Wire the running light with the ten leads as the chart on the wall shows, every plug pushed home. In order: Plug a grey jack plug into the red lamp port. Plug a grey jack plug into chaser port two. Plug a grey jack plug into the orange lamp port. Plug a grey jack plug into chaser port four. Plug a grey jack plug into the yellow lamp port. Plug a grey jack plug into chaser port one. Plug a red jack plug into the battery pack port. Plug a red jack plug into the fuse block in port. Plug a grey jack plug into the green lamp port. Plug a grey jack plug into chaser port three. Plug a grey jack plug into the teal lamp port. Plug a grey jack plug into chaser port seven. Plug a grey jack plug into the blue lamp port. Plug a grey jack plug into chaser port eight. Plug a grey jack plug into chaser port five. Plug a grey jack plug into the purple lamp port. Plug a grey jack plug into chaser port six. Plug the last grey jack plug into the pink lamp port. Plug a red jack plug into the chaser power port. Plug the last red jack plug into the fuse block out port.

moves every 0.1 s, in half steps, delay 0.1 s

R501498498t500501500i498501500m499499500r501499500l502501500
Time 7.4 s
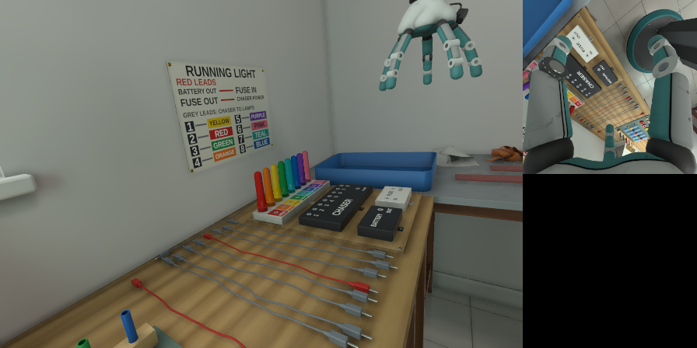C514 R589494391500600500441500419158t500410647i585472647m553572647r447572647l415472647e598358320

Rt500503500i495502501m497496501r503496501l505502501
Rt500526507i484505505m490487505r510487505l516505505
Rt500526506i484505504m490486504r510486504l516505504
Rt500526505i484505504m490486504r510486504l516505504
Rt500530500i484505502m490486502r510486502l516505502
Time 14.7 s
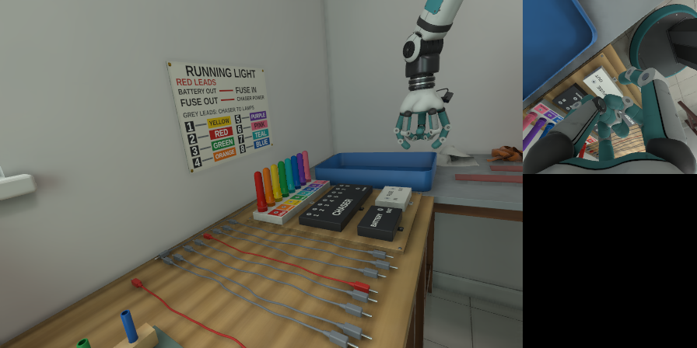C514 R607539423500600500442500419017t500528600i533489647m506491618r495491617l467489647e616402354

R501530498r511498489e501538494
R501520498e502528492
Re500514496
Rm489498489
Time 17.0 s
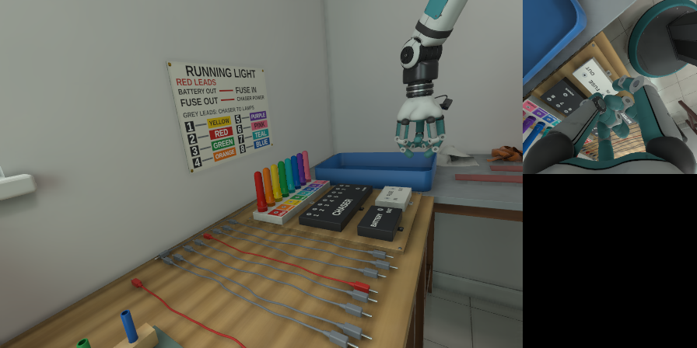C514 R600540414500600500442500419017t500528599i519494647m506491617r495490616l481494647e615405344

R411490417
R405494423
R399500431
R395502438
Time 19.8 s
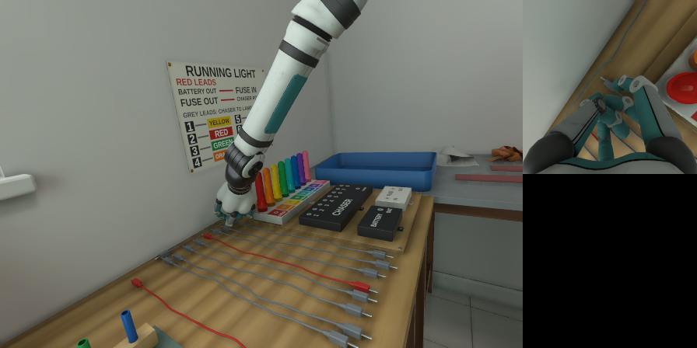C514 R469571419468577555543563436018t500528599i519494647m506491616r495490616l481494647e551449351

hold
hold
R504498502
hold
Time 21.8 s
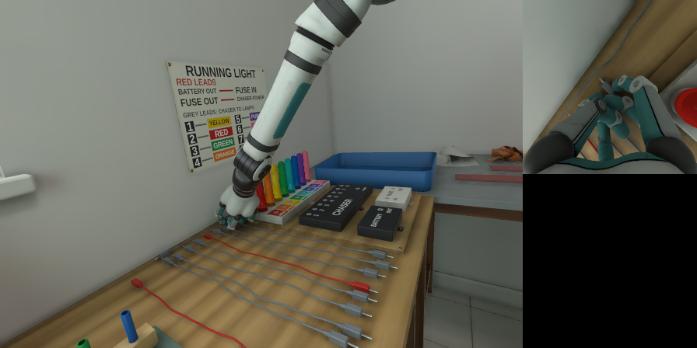C514 R468576421464578551545563437018t500529599i519494647m506491616r495490616l481494647e551452354

hold
hold
hold
Ri492503498l508503498
Ri487504493l513504493
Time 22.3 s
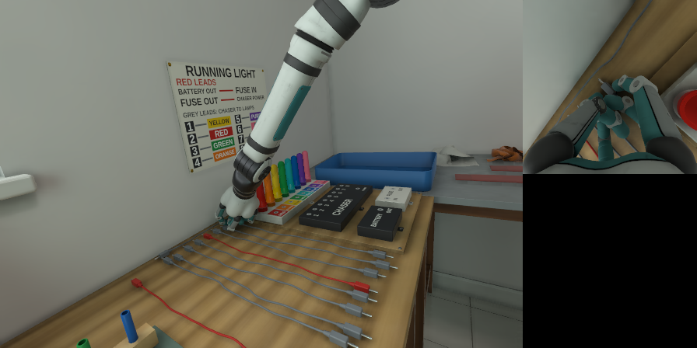C514 R468576421464578551545563437018t500528599i519494647m506491616r495490616l481494647e551453354

Ri487504492l513505492
Ri487504491l513504491
Ri487503491l513504491
Ri486501491l513502491
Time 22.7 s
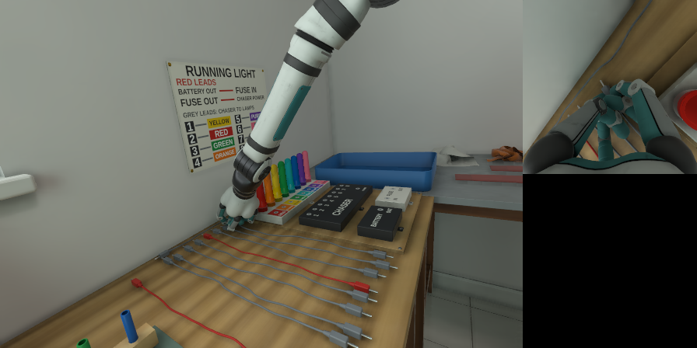C514 R468576421464578551545563437018t500529599i511499642m506491616r495490616l488498643e551453354

hold
Ri487499492
hold
hold
Ri506496500l494497500
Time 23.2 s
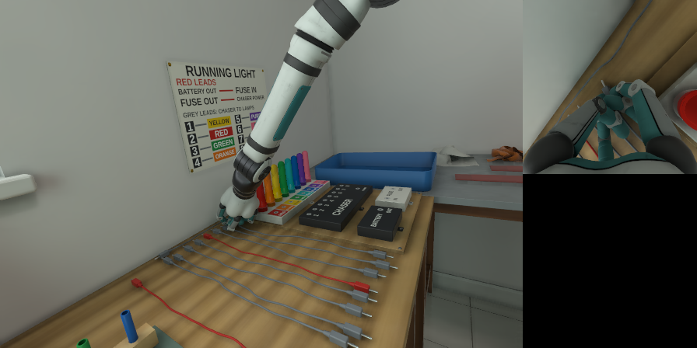C514 R468576421464578551545563437018t500528599i510499641m506491616r495490616l488498642e551453354

hold
Rl494497500
Ri507498499l494498499
Ri507498503l494498502
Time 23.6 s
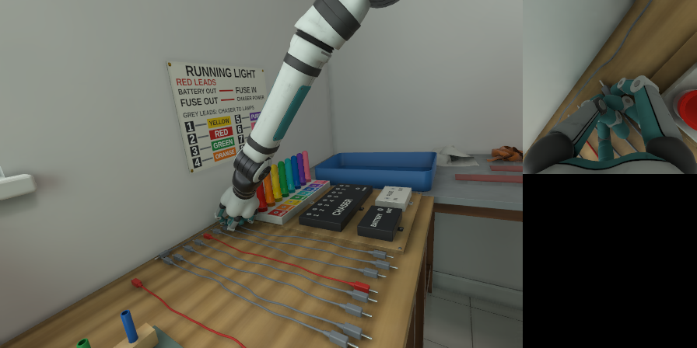C514 R468576421464578551545563437018t500529599i515496641m506491616r495490616l483495642e551453354

Ri503499503l498499503
Ri498500502l502500502
Ri498500502l502500502
Ri500500502
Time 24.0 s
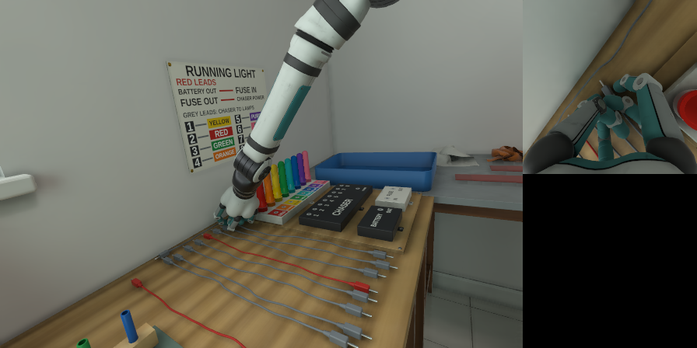C514 R468576421464578551545563437018t500529599i519494643m506491616r495490616l480494644e551453354

Ri501499503l500500502
hold
hold
R503488495
R503478490
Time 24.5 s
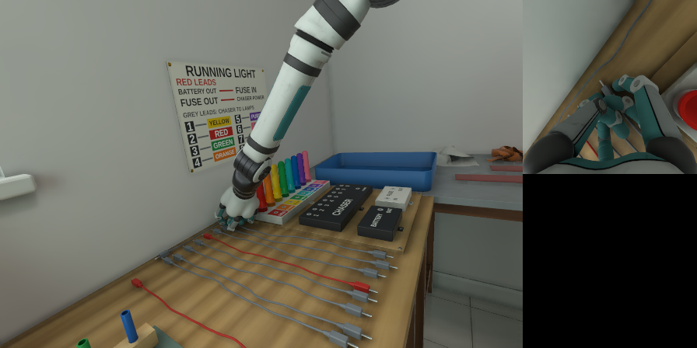C514 R468576421464578551545563437018t500529599i520494647m506491616r495490616l480494646e551453354

R511472488499502502500
R520476488
R519486494
R511498501
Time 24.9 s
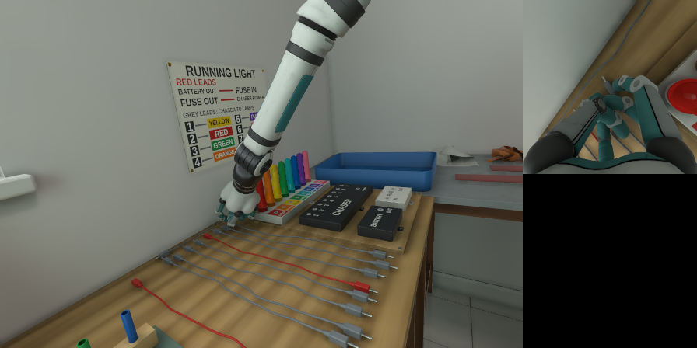C514 R470572419464578551544563436018t500529599i520494647m506491616r495490616l481494646e553448352

hold
hold
R503498499
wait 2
R499504493500518500500
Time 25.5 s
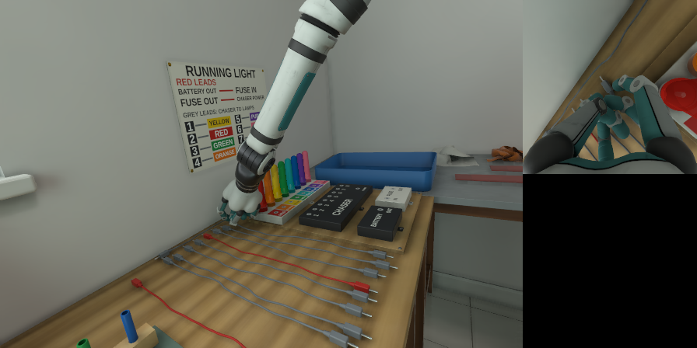C514 R471572419464578551544563436018t500529599i520494647m506491616r495490616l481494646e553447352

R496510486500532500500
R495514488501524498500
R499516497
R501514503500502500500
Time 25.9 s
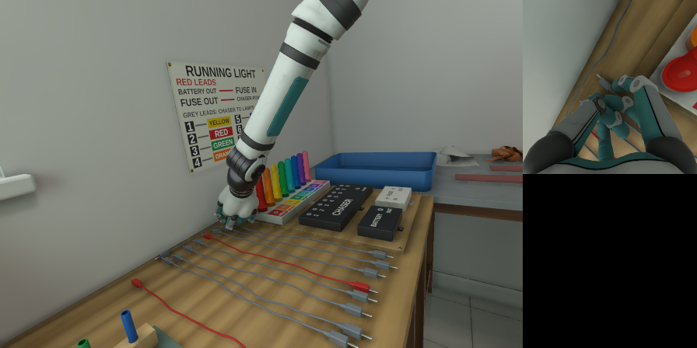C514 R470574417473578557534563430018t500528599i520494647m506491616r495490616l481494646e549451350

R500508504
R495502504
R494500506l499500501
R493498508
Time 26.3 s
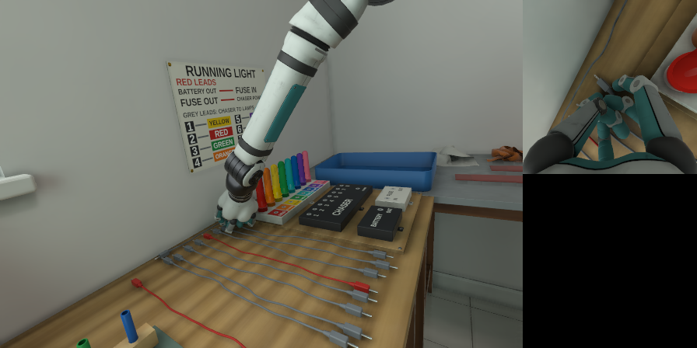C514 R469576418473578557534563430018t500529599i520494647m506491616r495490616l481494646e549453350

R493498508
R495498504
R499498502l501500499
Rl501501499
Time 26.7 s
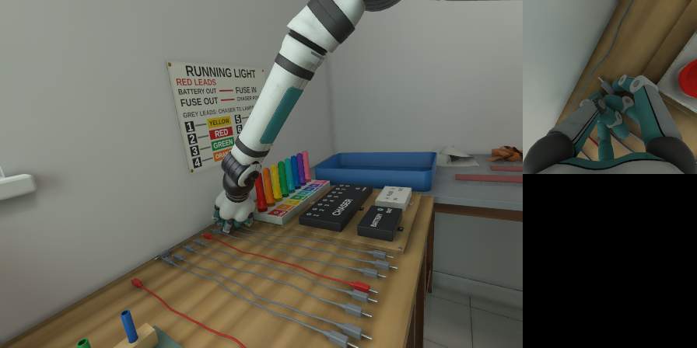C514 R467576419473578557534563430018t500529599i520494647m506491616r495490616l480493647e548455351

R502498501
hold
hold
Ri493502500l507502500
Ri487504493l513504493
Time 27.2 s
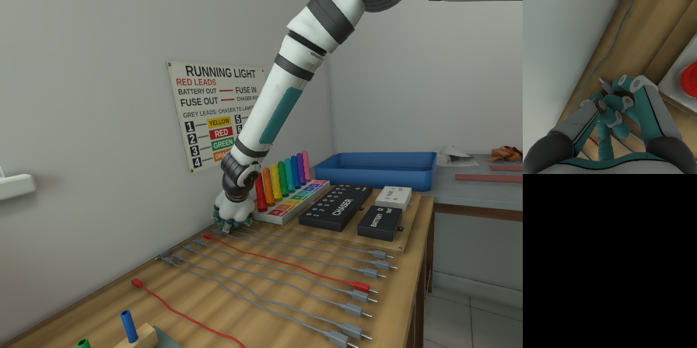C514 R467576419473578557534563430018t500529599i520494647m506491616r495490616l481494646e548455351

Ri486505492l514504492
Ri487505492l513504492
Ri487503491l513503491
Ri486501491
